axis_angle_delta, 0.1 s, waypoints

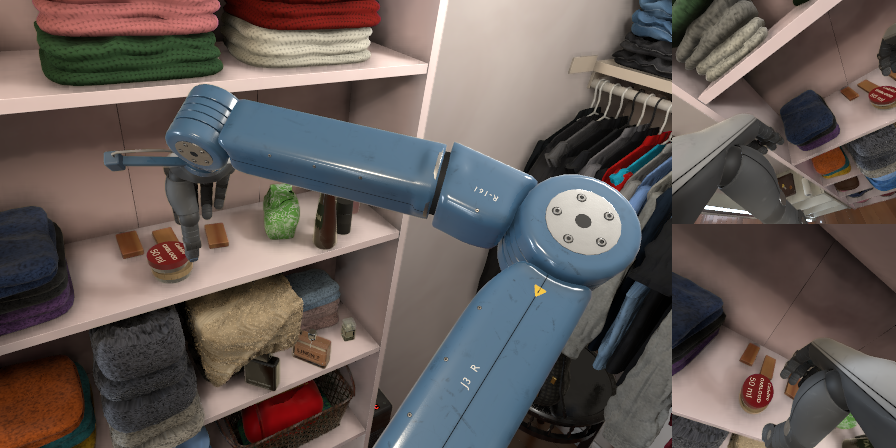R 675 -274 1594, 5 4 -100, 100 -1 5, 84, tips 21 14 177, 30 120 178, 6 119 178, -18 119 173, -39 122 155. L 469 35 1688, 0 0 -100, -94 -34 0, 136, tips 21 16 175, 30 -148 177, 6 -149 178, -18 -150 173, -40 -147 146. Camera -38 -232 2057, 77 -35 -53, -37 -93 7

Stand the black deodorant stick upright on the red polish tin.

right position: -3.7 -7.3 2.8; rotation: -0.91 0.34 0.23 2.7; gripper: 6.3; thumb: 0.0 1.0 0.0; index: 0.0 -1.0 0.0; middle: 0.0 -1.0 0.0; ring: 0.0 -1.0 0.0; little: 0.0 -0.9 0.0
left position: -0.2 -0.1 0.0; rotation: 0.61 -0.23 -0.76 0.4
